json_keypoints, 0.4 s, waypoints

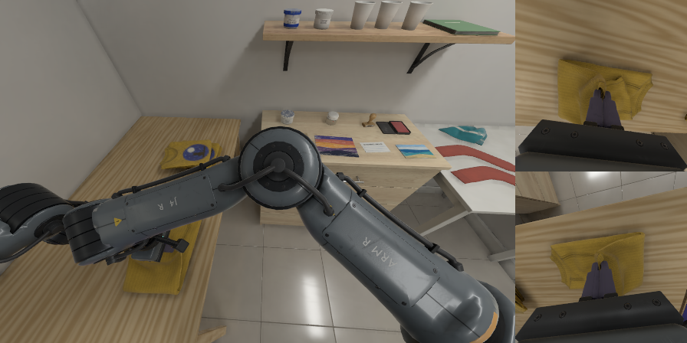R 495 113 130, 11 -1 -99, -83 55 -10, 4. L 560 211 131, 9 -5 -100, 83 -55 10, 5. Base. Head -30 50. Camera 227 -39 666, 56 -32 -77, -50 -87 0
{"right": {"points": [482.0, 113.9, 249.7, 504.8, 106.1, 131.6, 485.1, 119.0, 129.3]}, "left": {"points": [550.0, 216.1, 250.3, 570.6, 203.8, 132.1, 549.9, 217.5, 129.7]}, "base": [0.0, 0.0, 0.000], "head": [-0.524, 0.871]}

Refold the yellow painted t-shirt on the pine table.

{"right": {"points": [567.1, 62.8, 188.3, 596.1, 51.2, 71.8, 576.5, 64.0, 68.1]}, "left": {"points": [628.9, 158.4, 189.0, 660.0, 147.9, 72.9, 639.7, 161.2, 68.8]}, "base": [0.0, 0.1, -0.001]}
